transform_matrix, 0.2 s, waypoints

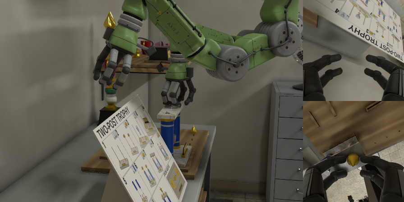R 382 49 947, 0 0 -100, -43 -90 0, 29, tips 19 -23 131, 18 23 130, -18 22 130, -18 -23 130. L 507 471 1084, 35 19 -92, -49 87 -1, 54, tips 18 35 134, 18 -35 134, -18 -34 134, -18 35 134. Base. Camera 157 1587 1270, 20 -96 -19, -98 -20 0
right matrix: 0.901 -0.434 0.004 0.382 -0.434 -0.901 0.000 0.049 0.004 -0.001 -1.000 0.947; gripper: 0.029; thumb: 0.019 -0.023 0.131; index: 0.018 0.023 0.130; middle: -0.018 0.022 0.130; ring: -0.018 -0.023 0.130
left matrix: -0.795 -0.495 0.352 0.507 -0.455 0.869 0.195 0.471 -0.402 -0.005 -0.915 1.084; gripper: 0.054; thumb: 0.018 0.035 0.134; index: 0.018 -0.035 0.134; middle: -0.018 -0.034 0.134; ring: -0.018 0.035 0.134
base: 0.000 0.000 0.000

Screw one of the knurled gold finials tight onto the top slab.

right matrix: 0.998 0.057 0.002 0.380 0.057 -0.998 0.000 0.040 0.002 0.000 -1.000 0.948; middle: -0.018 0.022 0.131
left matrix: -0.794 -0.495 0.352 0.507 -0.455 0.869 0.194 0.471 -0.402 -0.006 -0.916 1.084; middle: -0.018 -0.034 0.133; ring: -0.018 0.034 0.134
